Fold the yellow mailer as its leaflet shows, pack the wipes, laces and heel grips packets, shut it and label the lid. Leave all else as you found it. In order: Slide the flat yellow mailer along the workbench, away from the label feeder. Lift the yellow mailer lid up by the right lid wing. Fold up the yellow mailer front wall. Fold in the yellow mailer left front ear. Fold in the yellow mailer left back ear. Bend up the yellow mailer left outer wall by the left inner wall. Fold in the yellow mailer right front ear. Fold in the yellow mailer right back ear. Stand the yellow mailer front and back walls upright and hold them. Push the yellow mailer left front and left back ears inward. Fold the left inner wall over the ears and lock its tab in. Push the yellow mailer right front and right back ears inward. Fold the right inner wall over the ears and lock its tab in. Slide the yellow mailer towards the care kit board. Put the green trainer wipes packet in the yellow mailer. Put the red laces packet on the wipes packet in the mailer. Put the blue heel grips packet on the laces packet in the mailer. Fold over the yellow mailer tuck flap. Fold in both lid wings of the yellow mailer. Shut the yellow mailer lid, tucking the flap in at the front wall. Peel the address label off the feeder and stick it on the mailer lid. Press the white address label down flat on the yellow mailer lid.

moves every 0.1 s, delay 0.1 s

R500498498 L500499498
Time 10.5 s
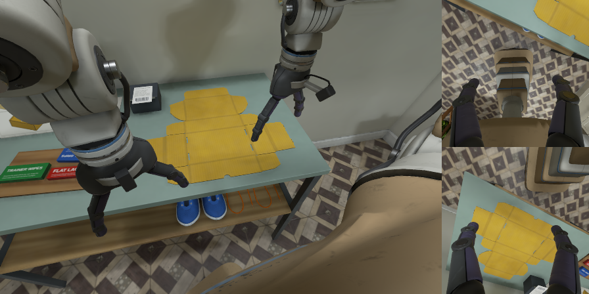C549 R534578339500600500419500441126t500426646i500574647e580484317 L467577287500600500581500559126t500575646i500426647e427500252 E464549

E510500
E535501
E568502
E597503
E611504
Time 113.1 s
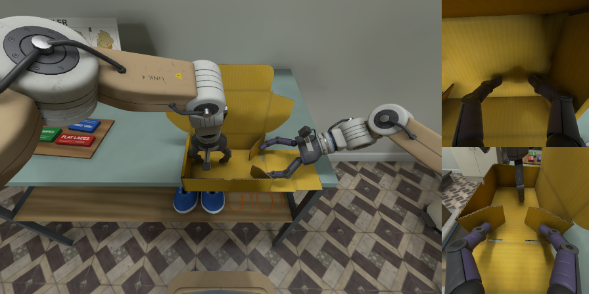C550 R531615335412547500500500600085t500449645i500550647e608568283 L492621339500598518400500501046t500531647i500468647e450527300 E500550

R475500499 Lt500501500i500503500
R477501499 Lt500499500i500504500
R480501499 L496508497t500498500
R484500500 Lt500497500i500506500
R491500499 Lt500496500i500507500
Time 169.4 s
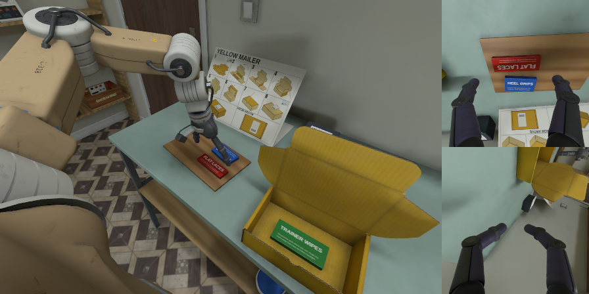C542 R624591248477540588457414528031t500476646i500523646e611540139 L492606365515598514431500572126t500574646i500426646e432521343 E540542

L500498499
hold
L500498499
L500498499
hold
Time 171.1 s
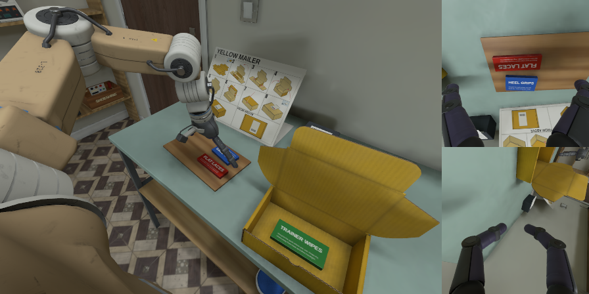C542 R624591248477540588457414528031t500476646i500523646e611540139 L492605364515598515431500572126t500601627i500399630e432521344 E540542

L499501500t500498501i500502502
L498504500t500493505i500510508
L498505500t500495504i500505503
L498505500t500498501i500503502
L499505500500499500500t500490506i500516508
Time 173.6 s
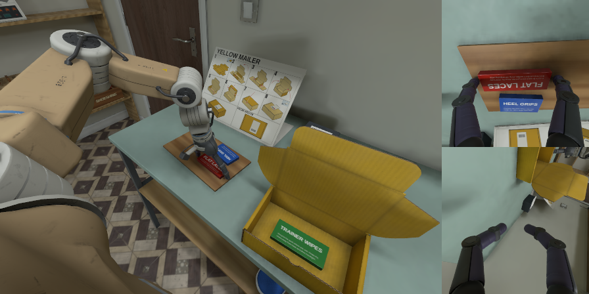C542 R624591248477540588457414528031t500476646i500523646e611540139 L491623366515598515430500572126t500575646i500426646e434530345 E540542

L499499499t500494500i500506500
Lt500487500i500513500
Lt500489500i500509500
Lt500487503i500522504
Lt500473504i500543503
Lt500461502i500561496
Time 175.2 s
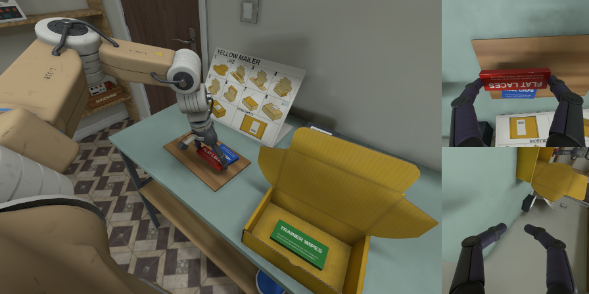C542 R624591248477540588457414528031t500476646i500523646e612540139 L491613366515598515430500571111t500564647i500436647e432525344 E540542

L501492479495501500500t500474502
L503485462491503501500i500541500
L510480455490503501500
L518476455491502502500
L523474458493501503500e529481499
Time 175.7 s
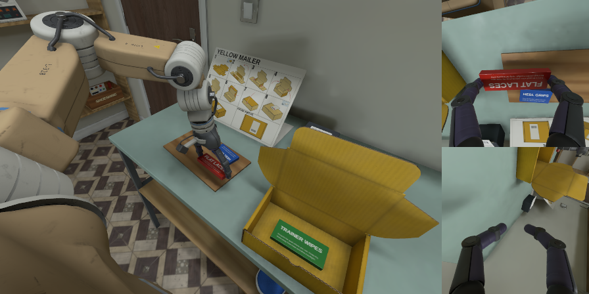C542 R624591248477540588457414528031t500476646i500523646e612540139 L495607350514599503432507573111t500564647i500436647e433523344 E540542

L526473460495500504500e536475496
L529475461497499504500t500473502i500542500e541471492
L531477462499498504500e546472488
L534481462502496504500e552476484
L536486463504495504500e555477478
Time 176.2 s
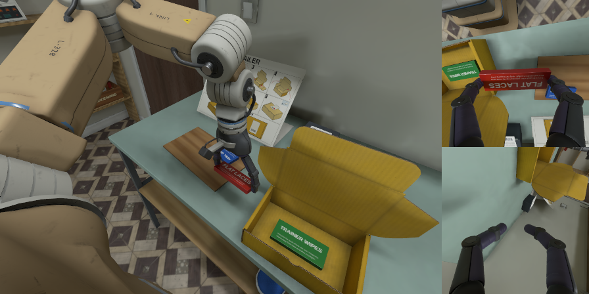C542 R624591248477540588457414528031t500476646i500523646e611540139 L510594330507600499430505571111t500564647i500436647e452509341 E540542

L538492465505495502500e556482473
L541498466506494500500
L540506468506494498500
L539511470506495496500
L536513473505495495500
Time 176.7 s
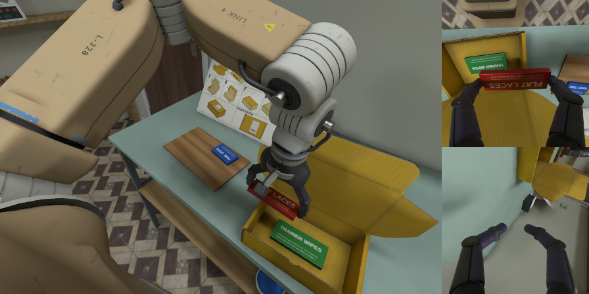C542 R624591248477540588457414528031t500476646i500523646e611540140 L532594312504599511423496563111t500564647i500436647e481502327 E540542

L532512476504496494500
L528512479503497494500e526509479
L523511484502498494500
L513506491
L503501497
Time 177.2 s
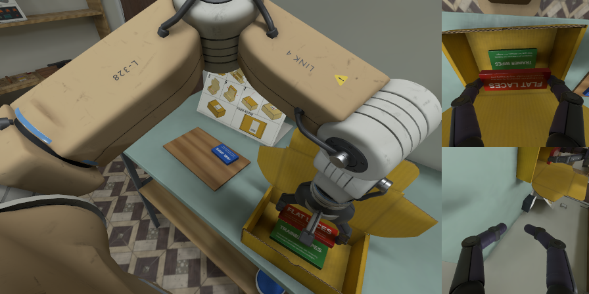C542 R624591248477540588457414528031t500476646i500523646e611540140 L547600301511598517419499558111t500564647i500436647e498508316 E540542

hold
hold
hold
hold
L498499501
hold
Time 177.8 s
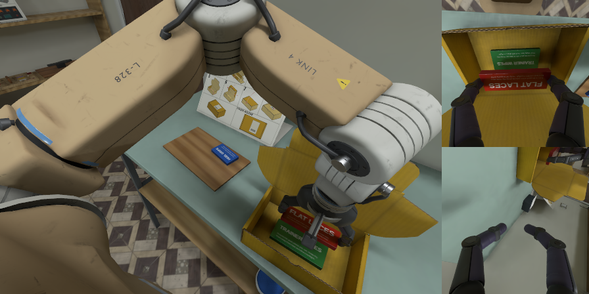C542 R624591248477540588457414528031t500476646i500523646e611540140 L548601301512598517419500558111t500564647i500436647e499508315 E540542

hold
L498499500
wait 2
L498512500
L499525501500499500500
L499531501
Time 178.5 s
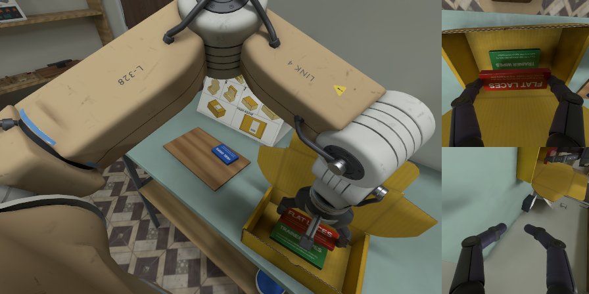C542 R624591248477540588457414528031t500476646i500523646e611540140 L547605301512598517419500558111t500564647i500436647e499510316 E540542

L499529500
L498525499
L498520500
L499515500
L499510500t500479502i500532502
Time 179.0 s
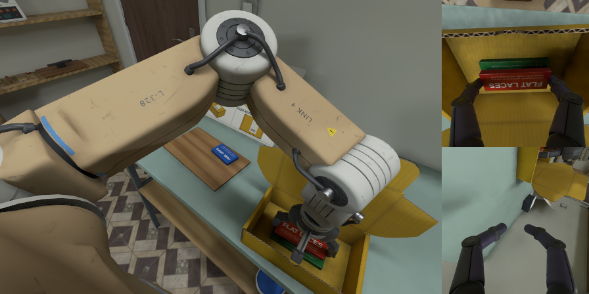C542 R624591248477540588457414528031t500476646i500523646e611540140 L548618301511598517418500558111t500564647i500436647e503520316 E540542

Lt500493501i500511502
L498500499t500501500i500499500
Lt500503500i500497500
Lt500504500i500496500
Lt500508500i500492500
L499499500i500492499
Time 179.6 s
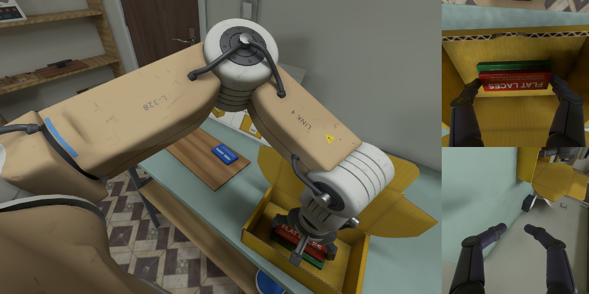C542 R624591248477540588457414528031t500476646i500523646e611540140 L548621301512598517418500558120t500568646i500432647e503522316 E540542

Lt500504500i500497500
hold
Lt500499500
Li500501500
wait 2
L498476500e496480497
L498453501e490466498
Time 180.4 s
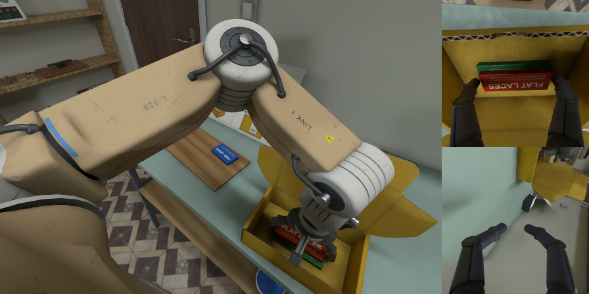C542 R624591248477540588457414528031t500476646i500523646e611540140 L548621301512598517418500558126t500574646i500427647e503522316 E540542

L493446503500502500500e484464501
L486452507499505502500i500501500
L473462516498508504500t500496501i500507502
L463474525498511506500t500498500i500501500
L457482531498512506500t500495502i500508503
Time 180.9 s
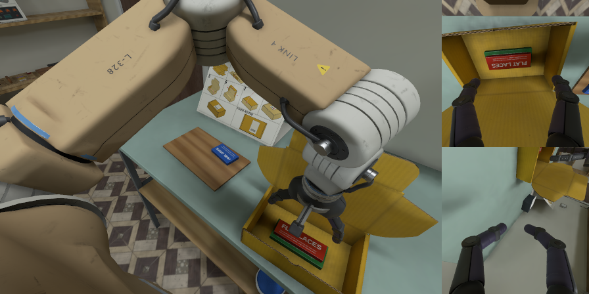C542 R624591248477540588457414528031t500476646i500523646e611540140 L542597305511598515422499563126t500573647i500429647e493505320 E540542

L457488534497511506500t500499499i500499499
L457493536496509505500t500496501i500506501e458496523
L458498537496507504500t500500499i500498498e457499521
L460503538495506503500t500494502i500509502e459506519
L461508540495506502500t500501499i500496499e459511518
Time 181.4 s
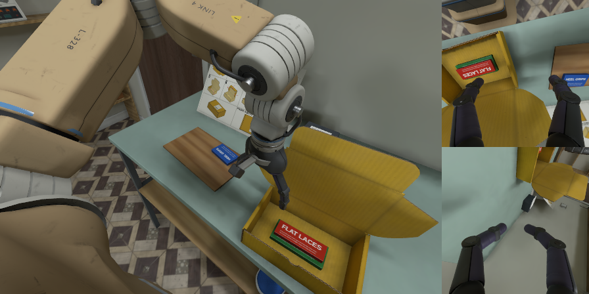C542 R624591248477540588457414528031t500476646i500523646e611540140 L520592323505600508435497576117t500568647i500434648e469502333 E540542

L466512541496504500500t500497500i500505501
L469515543497503499500t500502498i500495498
L473517545499502498500t500496501i500506501
L479517546501501497500t500501499i500497498
L487515549503500496500t500496500i500503500
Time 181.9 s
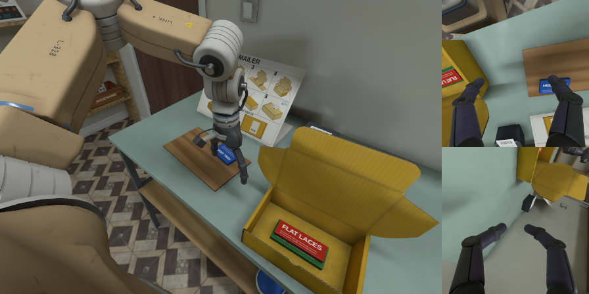C542 R624591248477540588457414528031t500476646i500523646e611540139 L503600345506600500441503581115t500567647i500435648e449510341 E540542

L492512551505499496500t500502499i500497499e492521507
L498507548507498495500i500498499
L503504544507497495500i500497499
L507500538507497495500
L509498530506497496500
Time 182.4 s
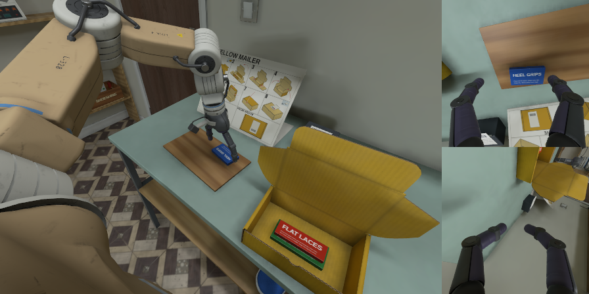C542 R624591248477540588457414528031t500476646i500523646e611540139 L500606371513599507440502580116t500567646i500434647e444518344 E540542

L507497517504498497500
hold
hold
hold
hold
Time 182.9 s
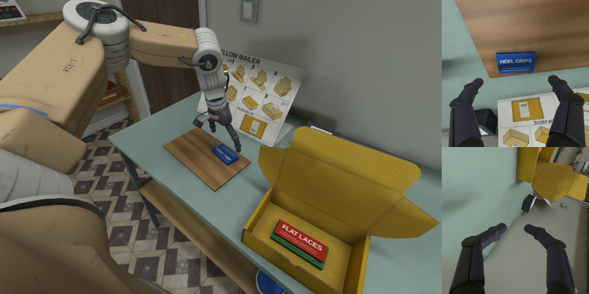C542 R624591248477540588457414528031t500476646i500523646e611540139 L503605379517598513438501578117t500567646i500434647e446519344 E540542

hold
L500499499
L500499498
hold
hold
L499499500
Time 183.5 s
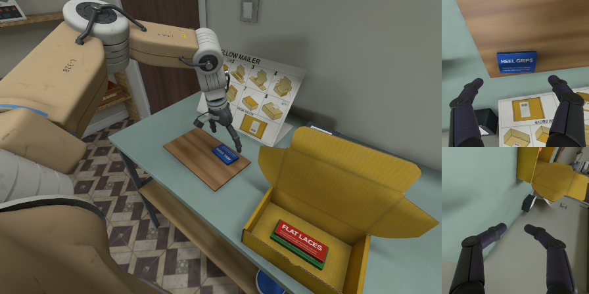C542 R624591248477540588457414528031t500476646i500523646e611540139 L504605379517598513438500578117t500567646i500434647e446519345 E540542

L499501500
L498514501
L497527502500500501500t500498500i500501500
L497531502t500494501i500507502
L498526502t500496500i500504500
L498520500t500492501i500512502
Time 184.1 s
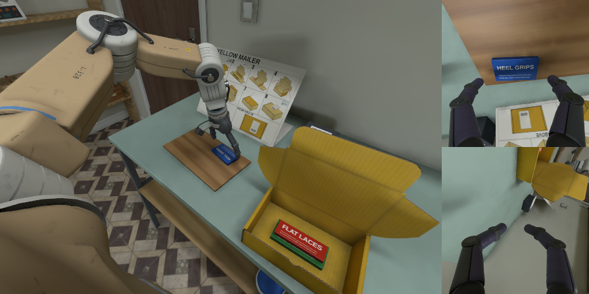C542 R624591248477540588457414528031t500476646i500523646e611540139 L503615380516598513438500578113t500565646i500435647e448525346 E540542

L498514500t500500499i500501499
L499509499t500494501i500510501
L499505499t500503499i500497499
L499502499i500496499
Li500494499
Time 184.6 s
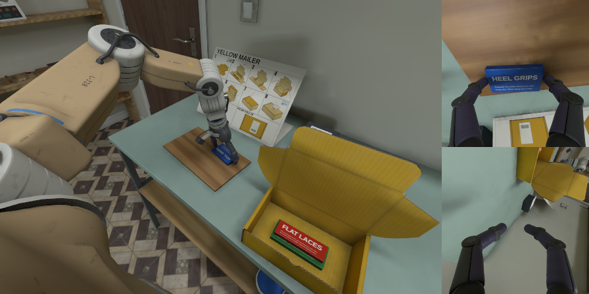C542 R624591248477540588457414528031t500476646i500523646e611540139 L503622380516598513438500578099t500559647i500443648e449529346 E540542

Li500494499
Lt500492500i500503499
Lt500492500i500510500
L499500499t500488500i500511500
Lt500486501i500520501
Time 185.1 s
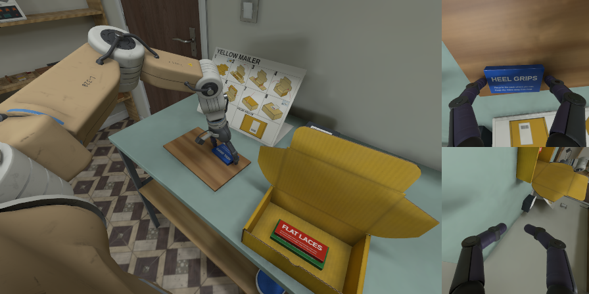C542 R624591248477540588457414528031t500476646i500523646e611540139 L503623380516598513438500578100t500559646i500442646e449529346 E540542

Lt500472499i500540497
Lt500462495i500556488
L498499500
L498491500t500462493i500556486
L498482500t500465494i500551488
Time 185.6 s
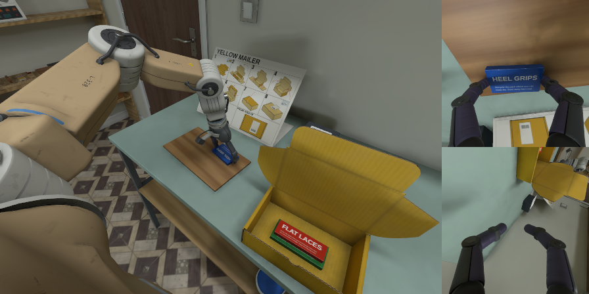C542 R624591248477540588457414528031t500476646i500523646e611540139 L503622380516598513438500578086t500551646i500448647e449529346 E540542

L499476499t500472497i500540494
L499477499t500479499i500532497
L499485499t500483499i500526498
L499494499t500486500i500522499
L499498500t500487500i500520500
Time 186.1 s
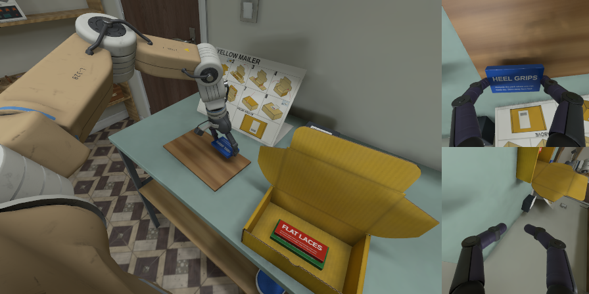C542 R624591248477540588457414528031t500476646i500523646e611540139 L503613380516598513438500578087t500552646i500448647e447524346 E540542

hold
Lt500484500i500523499
Lt500480499i500529498
Lt500477498i500533496
Li500534496
Lt500477498
hold
Lt500478499i500532497
Lt500479499
L494493490499500501500i500531497
L487482473498499504500t500480499i500530497
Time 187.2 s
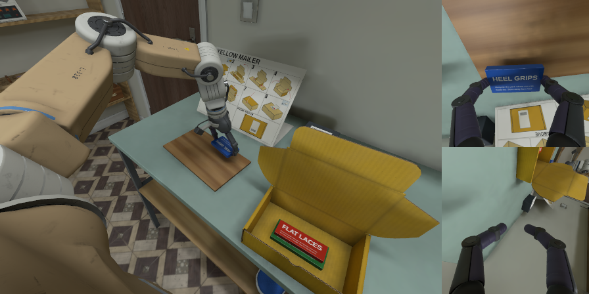C542 R624591248477540588457414528031t500476646i500523646e611540139 L503613380516598513438500578087t500552646i500448647e447524346 E540542

L484475459497499506500
L486473452495499507500i500529498
L492476450494499506500e501482495
L497477449494499505500e505481494
L503479450494499504500e511479493
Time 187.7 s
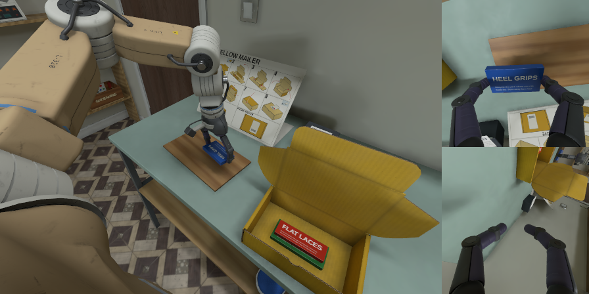C542 R624591248477540588457414528031t500476646i500523646e612540139 L497602360507599508437499577087t500552646i500448647e442516344 E540542

L509480449494499504500e518478492
L517482450495498503500e525482493
L523485452496497502500e531486492
L529489455497497501500e537483488
L535493458498496500500e543485485
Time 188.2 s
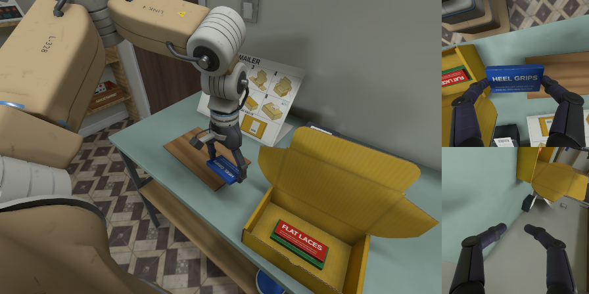C542 R624591248477540588457414528031t500476646i500523646e611540139 L504593334502600501434501575087t500552646i500448647e451506340 E540542

L539498462500495500500e546493485
L542503465501494499500e549499483
L543506467503493497500
L543509469505493496500
L542511472506493495500
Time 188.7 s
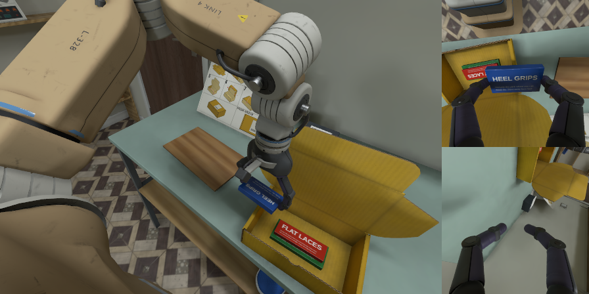C542 R624591248477540588457414528031t500476646i500523646e611540139 L525593315502600503427500568087t500552646i500448647e476502330 E540542

L539512475506493494500
L534511479507494493500
L529510483507495493500
L520507488505496495500
L509503494
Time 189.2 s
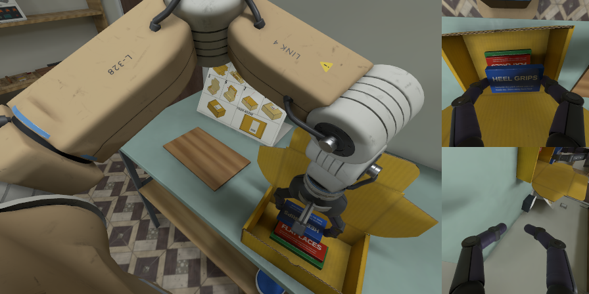C542 R624591248477540588457414528031t500476646i500523646e611540140 L545599302510598515419499559087t500552646i500448647e496507317 E540542

hold
hold
hold
hold
L498510500500501499500e503505500
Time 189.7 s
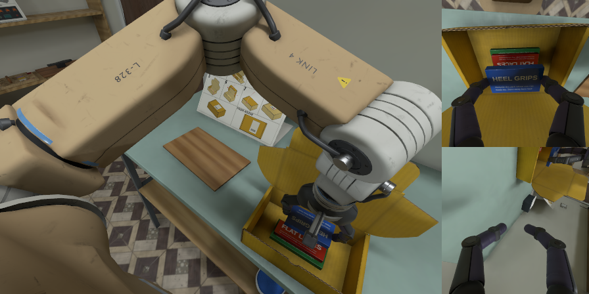C542 R624591248477540588457414528031t500476646i500523646e611540140 L548600301512598517418500558087t500552646i500448647e499508315 E540542

L498521501e506513501
L498526501e507516501
L499525501e507518501
L499521500e506516501
L498518499
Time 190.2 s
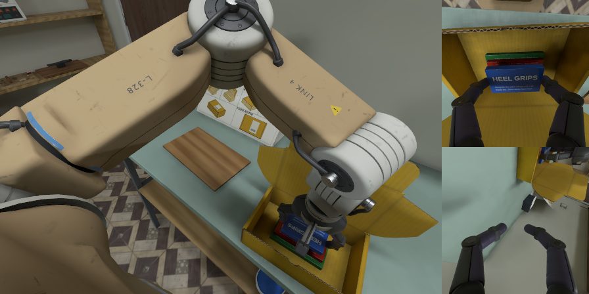C542 R624591248477540588457414528031t500476646i500523646e611540140 L548610301512598517419500558087t500552646i500448647e501514316 E540542

L498512500
L498508500t500485500i500522499
L499503500t500495500i500508500
Lt500501500i500499500
Lt500503500i500497500
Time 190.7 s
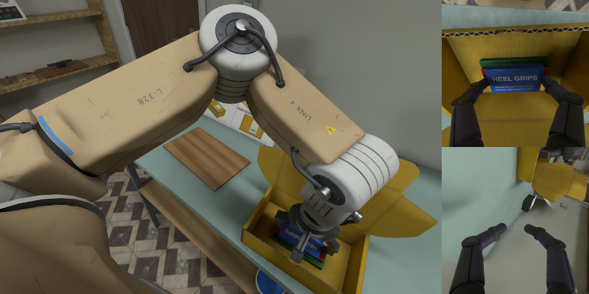C542 R624591248477540588457414528031t500476646i500523646e611540140 L548617301513598517419500558088t500553646i500447647e503519316 E540542

Lt500505500i500495500
Lt500509500i500491500
Li500490500
Lt500504500i500491500
Li500499500
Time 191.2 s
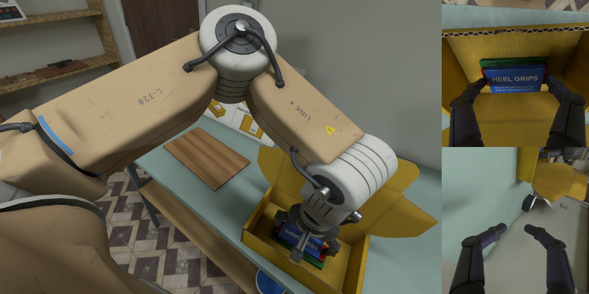C542 R624591248477540588457414528031t500476646i500523646e611540140 L548617301513598517419501558106t500562646i500439647e502519316 E540542

Lt500499500i500503500
hold
hold
L498477499
L497456500i500501500
L489451505498500500500t500495501i500508501
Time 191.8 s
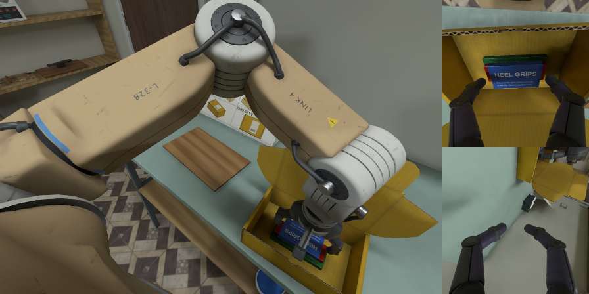C542 R624591248477540588457414528031t500476646i500523646e611540140 L548611301513598517419501558106t500562646i500439647e502517316 E540542

L480455511495501500500t500496500i500504500e470471516
L470462518493501499500t500491501i500515501e457475526
L464467523492501497500t500498499i500502499
L463469526492501494500t500499500
L463469528492500491500t500498500i500507500
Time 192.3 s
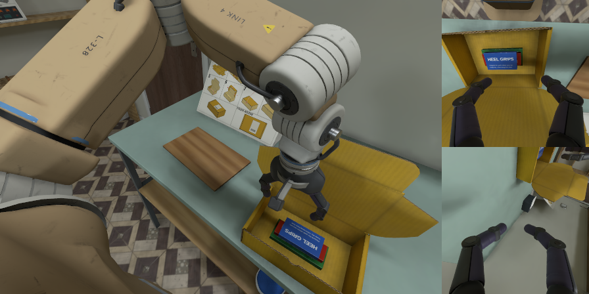C542 R624591248477540588457414528031t500476646i500523646e611540140 L535590309517598507420510559089t500555646i500449647e482503327 E540542

L465470530493499488500t500486501i500524499
L466470533494498485500t500496500i500503500
L469471534495495482500i500498500
L471472537496493479500t500500499i500492500e416525502
L474474538498491478500t500497499
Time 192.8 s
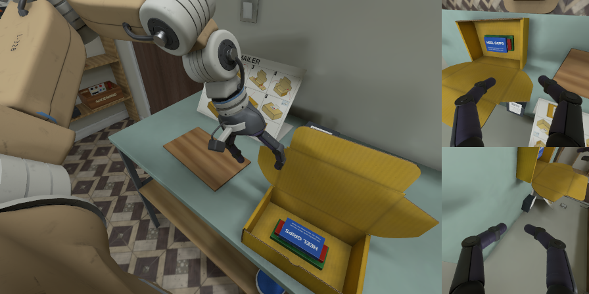C542 R624591248477540588457414528031t500476646i500523646e611540139 L519574326544590498424539553079t500550647i500455647e439506340 E540542

L476475540500489477500t500496500i500503500
L477477542502487477500t500495500
L479479542503486478500t500493500i500511499
L479478542505485479500t500497500i500504500
L479479541506484481500t500496500i500504500
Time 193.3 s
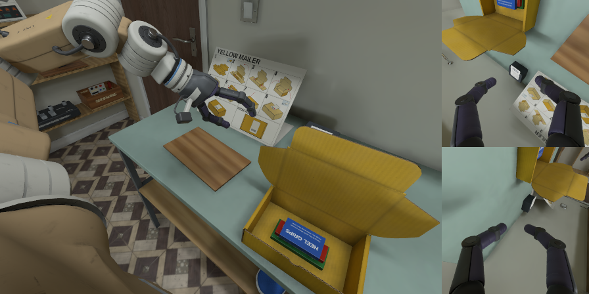C542 R624591248477540588457414528031t500476646i500523646e612540139 L508561349576563513437568538065t500542646i500460647e404526332 E540542

L479479540507484482500t500494499i500508499
L478479541508483483500t500488498i500517497
L479480537508484484500t500497500i500504500
L481480532507485485500t500503501i500494501
L483482526506486487500
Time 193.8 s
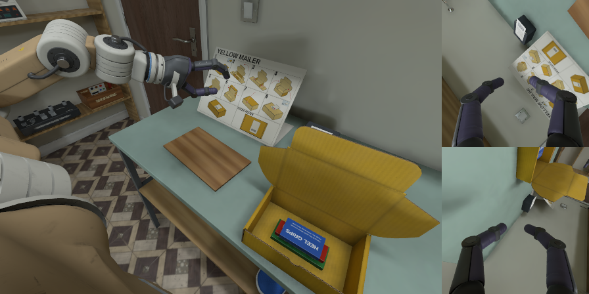C542 R624591248477540588457414528031t500476646i500523646e612540140 L498550371584534543451581532047t500534645i500471645e391539321 E540542

L486485520506488490500e494511491
L491491511504493494500t500501500e499508496
L496495504
hold
hold
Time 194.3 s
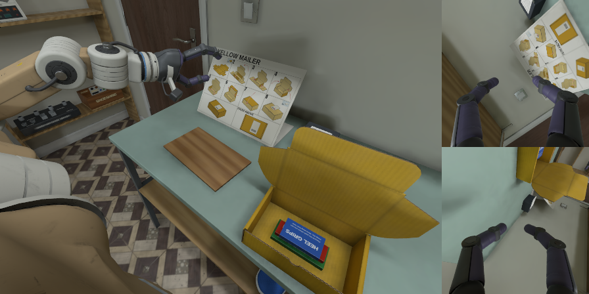C542 R624591248477540588457414528031t500476646i500523646e612540140 L493545379580521556456585531060t500539646i500462647e388544317 E540542

hold
hold
L500499499
L500499498
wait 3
B496500502
B484500507
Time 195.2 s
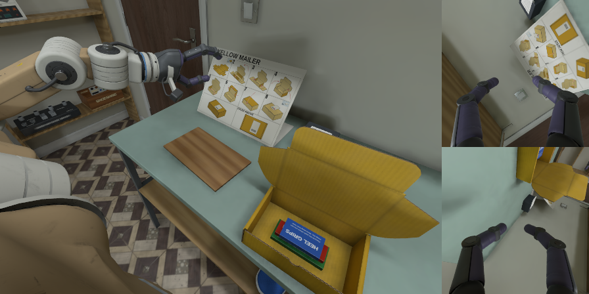C542 R624591248477540588457414528031t500476646i500523646e612540140 L493545379580521556456585531060t500539646i500462647e388544317 E540542

B468501514
B456501519
B452501521
B454500521
L503500502 B464500516
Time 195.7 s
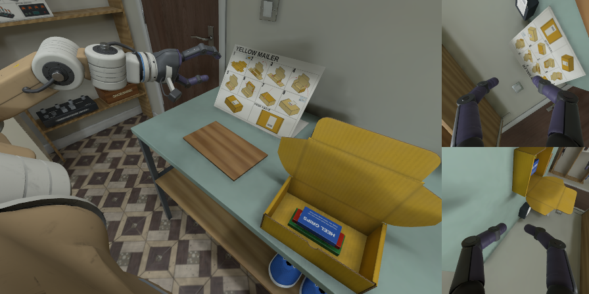C542 R624591248477540589457414528031t500476646i500523646e612541139 L492545379580521556457585531060t500539646i500462647e388545316 E540542

L504500502500500500500 B479501509
hold
hold
hold
hold
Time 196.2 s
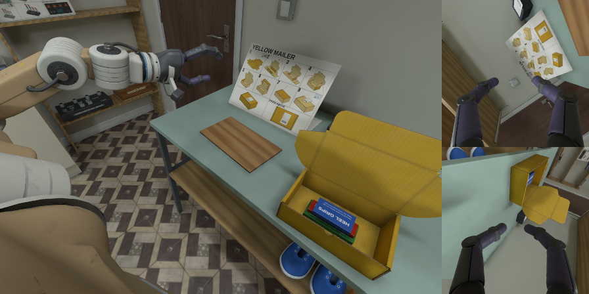C542 R625591248477541588457414528031t500476646i500523646e612540140 L493545379580521556457585531060t500539646i500462647e388544317 E540542

hold
hold
hold
hold
E490501
